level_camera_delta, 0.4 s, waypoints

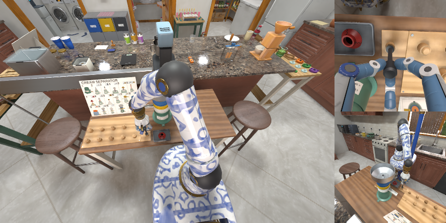R -154 685 357, 1 100 -1, -93 1 36, 16, tips 0 -16 145, 14 8 145, -13 8 145. Base. Head -6 54. Camera 801, 0 81 59, 100 0 0

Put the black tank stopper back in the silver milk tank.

R500475500500500500485t500514493i482490489m518490489 B500500500
